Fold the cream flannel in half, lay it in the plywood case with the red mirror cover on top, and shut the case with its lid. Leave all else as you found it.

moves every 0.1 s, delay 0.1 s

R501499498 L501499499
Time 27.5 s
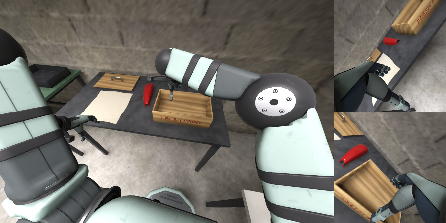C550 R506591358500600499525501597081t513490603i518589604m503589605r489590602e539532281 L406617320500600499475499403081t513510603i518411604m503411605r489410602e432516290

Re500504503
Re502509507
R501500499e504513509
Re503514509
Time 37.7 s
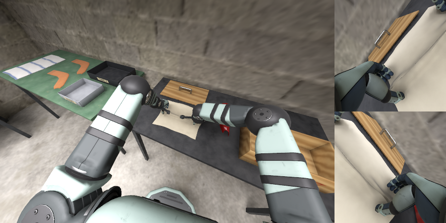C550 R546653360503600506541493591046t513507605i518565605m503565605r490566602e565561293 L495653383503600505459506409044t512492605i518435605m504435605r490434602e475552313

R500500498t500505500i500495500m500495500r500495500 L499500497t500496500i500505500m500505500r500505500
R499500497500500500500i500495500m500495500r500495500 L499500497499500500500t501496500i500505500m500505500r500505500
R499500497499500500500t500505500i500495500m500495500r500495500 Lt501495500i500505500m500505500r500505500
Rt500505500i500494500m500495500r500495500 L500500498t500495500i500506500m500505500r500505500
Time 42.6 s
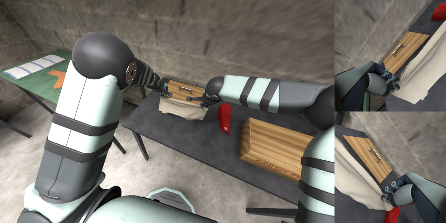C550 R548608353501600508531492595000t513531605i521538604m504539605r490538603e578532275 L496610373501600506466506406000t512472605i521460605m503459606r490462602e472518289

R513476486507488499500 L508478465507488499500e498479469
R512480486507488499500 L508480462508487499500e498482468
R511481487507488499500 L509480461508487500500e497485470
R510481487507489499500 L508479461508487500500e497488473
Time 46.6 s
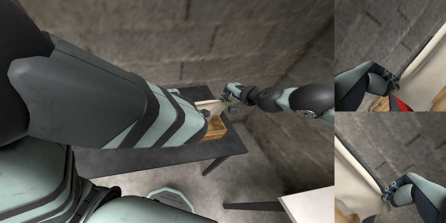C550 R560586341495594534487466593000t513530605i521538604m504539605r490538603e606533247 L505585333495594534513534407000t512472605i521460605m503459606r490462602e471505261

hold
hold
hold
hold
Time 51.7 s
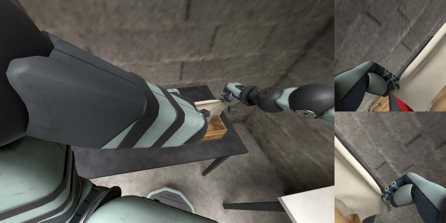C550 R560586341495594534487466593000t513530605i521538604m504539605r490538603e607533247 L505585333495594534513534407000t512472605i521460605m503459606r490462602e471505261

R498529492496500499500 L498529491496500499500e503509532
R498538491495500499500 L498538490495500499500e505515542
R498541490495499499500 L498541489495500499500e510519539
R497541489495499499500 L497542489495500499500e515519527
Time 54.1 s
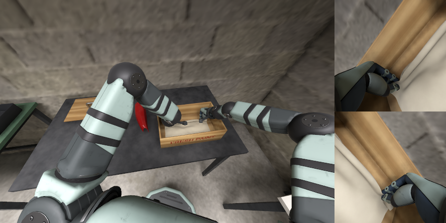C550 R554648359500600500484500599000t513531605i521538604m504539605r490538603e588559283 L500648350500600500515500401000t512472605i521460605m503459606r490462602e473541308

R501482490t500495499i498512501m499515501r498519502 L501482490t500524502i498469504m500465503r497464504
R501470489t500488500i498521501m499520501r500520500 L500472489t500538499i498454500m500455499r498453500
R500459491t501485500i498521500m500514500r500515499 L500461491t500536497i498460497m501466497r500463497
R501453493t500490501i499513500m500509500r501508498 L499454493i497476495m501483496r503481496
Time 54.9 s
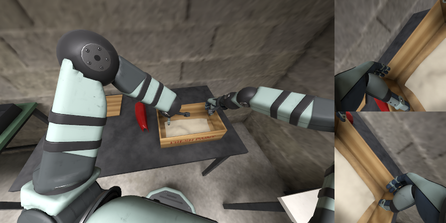C550 R560619353500600500484500599031t513518604i518561605m503560605r489561602e596542270 L499620347500600501508500400081t512510603i518411604m503411605r489410602e458520297

R551499488 L478497510500518500500
R552499488 L478499511500518500500
R551499486 L478500510500518500500
R550499486 L477500510500519500500
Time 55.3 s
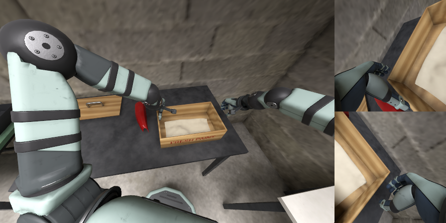C550 R583618347500600500484500599031t513518604i518561605m503560605r489561602e607544258 L489618352500600500481500402081t512510603i518411604m503411605r489410602e440521298

R550499486 L477500510500518500500
R552499487 L477500510500518499500
R551499487e512511486 L478500510500519499500
R548500487 L478500510500519500500
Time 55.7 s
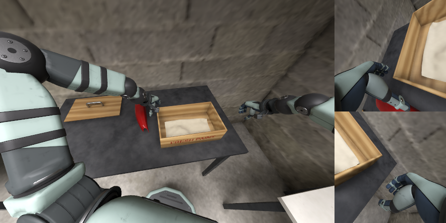C550 R606618342500600500484500599031t513518604i518561605m503560605r489561602e614548250 L479619357501600500454500411081t512510603i518411604m503411605r489410602e423526298

R541500489 L478499511500518500500
R531499492 L478499511500518500500
R516499495 L477502510500518500500
R504499497 L477504510500518500500
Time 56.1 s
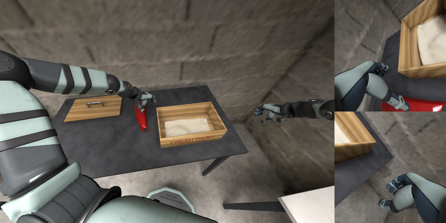C550 R622618338500600500484500599031t513518604i518561605m503560605r489561602e615550247 L469619362500600500431500427081t512510603i518411604m503411605r489410602e414531298

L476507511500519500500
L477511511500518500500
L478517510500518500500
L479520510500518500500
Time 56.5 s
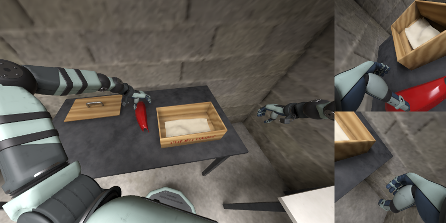C550 R623618338500600500484500599031t513518604i518561605m503560605r489561602e616549247 L459623367500600500414500449081t512510603i518411604m503411605r489410602e412538301

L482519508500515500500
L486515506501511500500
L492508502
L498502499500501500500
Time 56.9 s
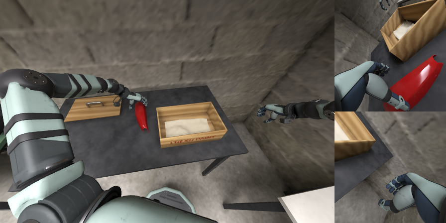C550 R623618338500600500484500599031t513518604i518561605m503560605r489561602e616549247 L453630370500600500406500467081t512510603i518411604m503411605r489410602e412544305

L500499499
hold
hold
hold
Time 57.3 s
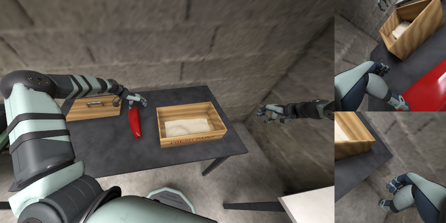C550 R623618338500600500484500599031t513518604i518561605m503560605r489561602e616549247 L452631370500600500405500468081t512510603i518411604m503411605r489410602e412544306

L493500488
L486500476
L482500469
L482503469e481495482
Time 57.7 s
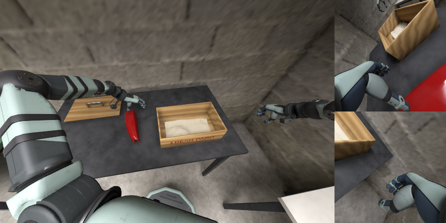C550 R623618338500600500484500599031t513518604i518561605m503560605r489561602e616549247 L448631364500600500405500468081t512510603i518411604m503411605r489410602e407541300

L488515478e487505493
R500500500 L495527491e496515506
L498533498
L500531500
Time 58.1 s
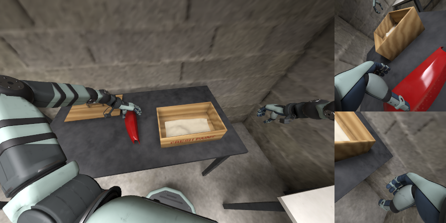C550 R623618338500600500484500599031t513518604i518561605m503560605r489561602e616550248 L444640357500600500405500468081t512510603i518411604m503411605r489410602e404546300

L500525498
L496527496t499493503
L499514501501501498500t500491503
L500504500t500492503
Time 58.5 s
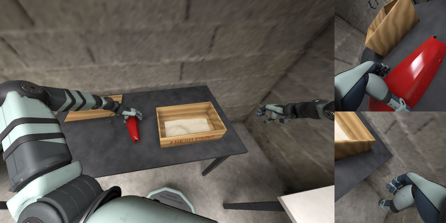C550 R623618338500600500484500599031t513518604i518561605m503560605r489561602e616550248 L443650357499600500405499468081t513514602i518411604m503411605r489410602e405551304

Lt500493502
hold
L501499499t500497501
hold
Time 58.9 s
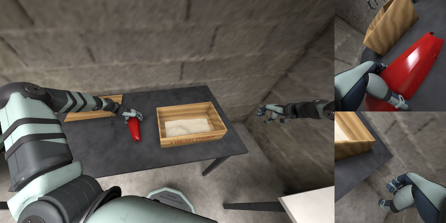C550 R623618338500600500484500599031t513518604i518561605m503560605r489561602e616549247 L444650357500600500405500469081t513507604i518411604m503411605r489410602e404551303

Lt500501500
hold
hold
L500486499t500501500
L500471499
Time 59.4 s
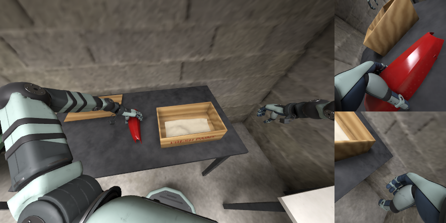C550 R623618338500600500484500599031t513518604i518561605m503560605r489561602e616549247 L444650357500600500405500469081t513508604i518411604m503411605r489410602e404551303

L500461498t500502499
L499458497
L500470490500499500500
L502484483
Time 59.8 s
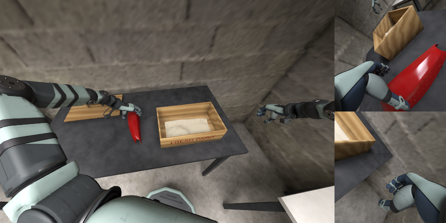C550 R623618338500600500484500599031t513518604i518561605m503560605r489561602e616550247 L444633356500600501405500468081t512510603i518411604m503411605r489410602e403540295

L501494488
hold
hold
L500500499
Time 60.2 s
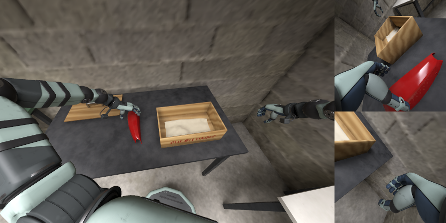C550 R623618338500600500484500599031t513518604i518561605m503560605r489561602e616550248 L444631352500600501405500468081t512510603i518411604m503411605r489410602e402538293

hold
hold
hold
hold
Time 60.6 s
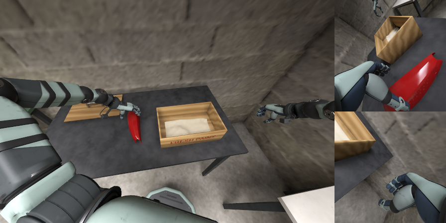C550 R623618338500600500484500599031t513518604i518561605m503560605r489561602e616549247 L444631352500600500405500468081t512510603i518411604m503411605r489410602e402538293

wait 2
L500513499499501500500
L500527498499502500500
L500533499
L500532500
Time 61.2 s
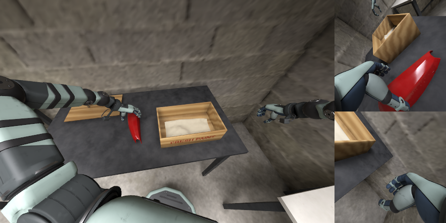C550 R623618338500600500484500599031t513518604i518561605m503560605r489561602e616550248 L444639352500600499405500469081t512510603i518411604m503411605r489410602e403543298

L500527499
L500520498e499517508
L500511498
hold
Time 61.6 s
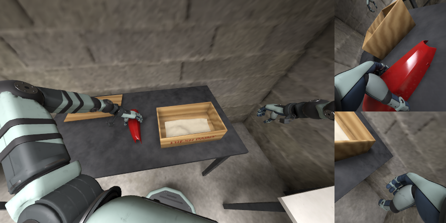C550 R623618338500600500484500599031t513518604i518561605m503560605r489561602e616549247 L444650352500600499405500469081t512510603i518411604m503411605r489410602e403550301

hold
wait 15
Lt500493501i500505501m500501500r500502500
Lt500490501i500509501m500505500r500506500
Lt500490501
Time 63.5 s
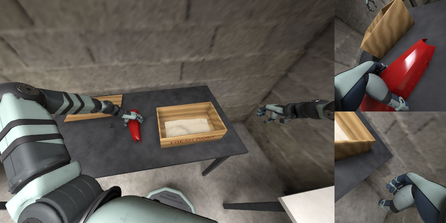C550 R623618338500600500484500599031t513518604i518561605m503560605r489561602e616550247 L445650352500600499405500469081t513507604i518414605m503411605r489411602e403550301

Lt500492501i500506500m500505500r500505500
Lt500493500m500505500r500506500
Lt500498500i500501500m500505500r500506500
Lm500505500r500501500
